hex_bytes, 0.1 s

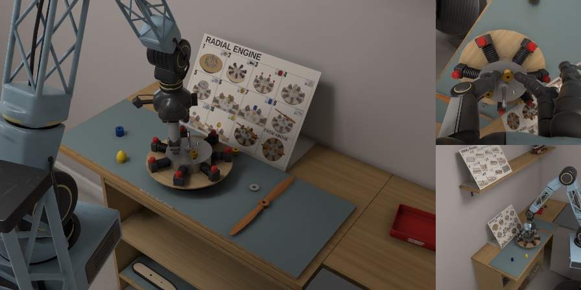R -108 830 1161, 1 100 7, -6 -7 100, 26, tips 0 -26 176, 30 105 171, 0 23 178, -30 103 172. Base. Camera 1844, 1 59 81, 100 -1 0

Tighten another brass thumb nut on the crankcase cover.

8017FB7FF8018015B5E0580081E7F38007ED8158007C97E78007EB814800800800
